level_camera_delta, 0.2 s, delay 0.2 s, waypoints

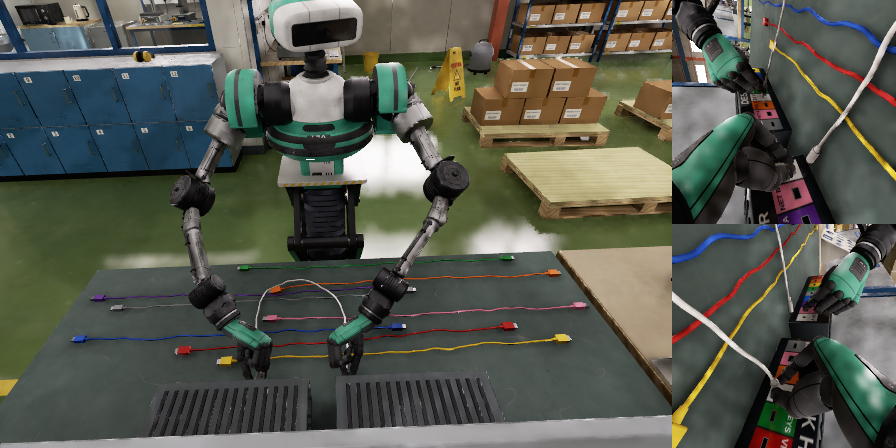R -203 747 450, 0 73 -68, 100 0 0, 0, tips 17 37 124, 16 58 127, 6 45 63, -11 43 56, -22 42 50. L -1 745 457, 1 75 -66, 100 -1 1, 0, tips 15 -38 125, 17 -49 125, 6 -44 69, -10 -41 62, -21 -40 56. Base. Camera 795, -2 59 81, 100 3 0

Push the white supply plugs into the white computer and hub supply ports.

R498501496500500499500t500518493i504480492m500500501r501500501l501500501 L500501499498500500500t500497499i500500500m500500503r500500502l500500501 B500500500
